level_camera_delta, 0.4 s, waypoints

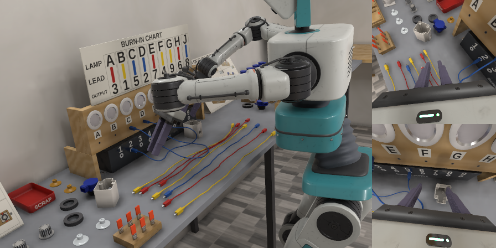R -54 507 1451, -41 86 31, 64 4 77, 80. L -168 502 1120, -49 84 -24, -50 -4 87, 26. Base. Camera 1393, -4 35 94, 99 11 0

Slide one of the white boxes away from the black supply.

R519516532502501496501 L526556457494452499500 B500500500
